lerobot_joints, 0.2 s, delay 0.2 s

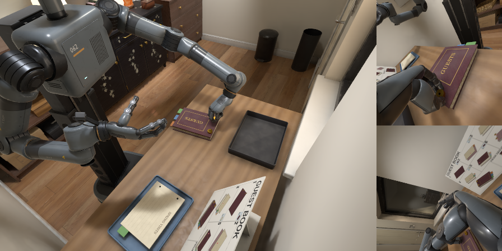R joints -33 22 8 134 -89 33 -127, 430 -172 363, 41 89 21, 87 -31 -38, 96, tips 17 -13 122, 29 106 123, 6 107 125, -18 107 121. L joints 58 29 -59 45 103 -85 -109, 590 164 47, 2 1 -100, 61 80 2, 14, tips 16 -33 123, 25 -64 125, 6 -62 124, -13 -40 64. Torso joints 742. Camera 712 -590 812, -24 64 -73, 95 29 -5
{"right_j1.pos": -32.9, "right_j2.pos": 22.4, "right_j3.pos": 7.6, "right_j4.pos": 134.0, "right_j5.pos": -88.9, "right_j6.pos": 33.3, "right_j7.pos": -127.4, "right_grip.pos": 100, "right_thumb_x.pos": 16.8, "right_thumb_y.pos": -12.7, "right_thumb_z.pos": 121.9, "right_index_x.pos": 29.1, "right_index_y.pos": 106.0, "right_index_z.pos": 123.5, "right_middle_x.pos": 5.6, "right_middle_y.pos": 107.0, "right_middle_z.pos": 124.6, "right_ring_x.pos": -18.0, "right_ring_y.pos": 106.8, "right_ring_z.pos": 121.1, "left_j1.pos": 58.3, "left_j2.pos": 29.3, "left_j3.pos": -59.4, "left_j4.pos": 45.4, "left_j5.pos": 103.4, "left_j6.pos": -85.5, "left_j7.pos": -109.2, "left_grip.pos": 14, "left_thumb_x.pos": 16.0, "left_thumb_y.pos": -32.7, "left_thumb_z.pos": 122.5, "left_index_x.pos": 25.0, "left_index_y.pos": -63.9, "left_index_z.pos": 124.5, "left_middle_x.pos": 5.6, "left_middle_y.pos": -61.8, "left_middle_z.pos": 124.0, "left_ring_x.pos": -13.1, "left_ring_y.pos": -39.9, "left_ring_z.pos": 63.6, "t1.pos": 742.2}

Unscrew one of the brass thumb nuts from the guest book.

{"right_j1.pos": -32.8, "right_j2.pos": 21.5, "right_j3.pos": 8.0, "right_j4.pos": 133.9, "right_j5.pos": -89.0, "right_j6.pos": 34.2, "right_j7.pos": -127.7, "right_grip.pos": 100, "right_thumb_x.pos": 16.8, "right_thumb_y.pos": -12.7, "right_thumb_z.pos": 121.9, "right_index_x.pos": 29.1, "right_index_y.pos": 105.9, "right_index_z.pos": 123.5, "right_middle_x.pos": 5.6, "right_middle_y.pos": 107.0, "right_middle_z.pos": 124.6, "right_ring_x.pos": -18.0, "right_ring_y.pos": 106.8, "right_ring_z.pos": 121.1, "left_j1.pos": 45.1, "left_j2.pos": 48.5, "left_j3.pos": -58.3, "left_j4.pos": 79.8, "left_j5.pos": 97.5, "left_j6.pos": -53.4, "left_j7.pos": -57.8, "left_grip.pos": 0, "left_thumb_x.pos": 23.1, "left_thumb_y.pos": -70.4, "left_thumb_z.pos": 102.7, "left_index_x.pos": 23.0, "left_index_y.pos": -41.5, "left_index_z.pos": 115.4, "left_middle_x.pos": 5.6, "left_middle_y.pos": -43.8, "left_middle_z.pos": 115.0, "left_ring_x.pos": -13.2, "left_ring_y.pos": -40.1, "left_ring_z.pos": 59.4, "t1.pos": 742.3}
